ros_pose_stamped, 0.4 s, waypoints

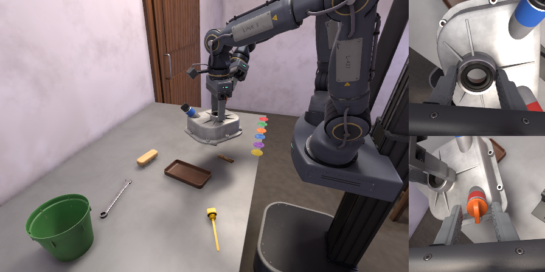R 448 133 259, 16 62 -76, 66 -64 -39, 37. L 439 250 232, 0 0 -100, 64 -77 0, 49. Camera 232 884 532, 32 -80 -50, -93 -37 -1
right_pose: {position: {x: 0.4485, y: 0.1334, z: 0.2594}, orientation: {x: -0.886, y: -0.312, z: -0.189, w: 0.286}}
right_gripper: {position: 0.0374}
left_pose: {position: {x: 0.4390, y: 0.2502, z: 0.2323}, orientation: {x: -0.941, y: -0.339, z: 0.001, w: 0.002}}
left_gripper: {position: 0.0486}

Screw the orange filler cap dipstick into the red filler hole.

right_pose: {position: {x: 0.4482, y: 0.1328, z: 0.2603}, orientation: {x: -0.766, y: -0.543, z: -0.262, w: 0.224}}
left_pose: {position: {x: 0.4393, y: 0.2498, z: 0.2350}, orientation: {x: -0.941, y: -0.339, z: 0.001, w: -0.001}}
left_gripper: {position: 0.0386}
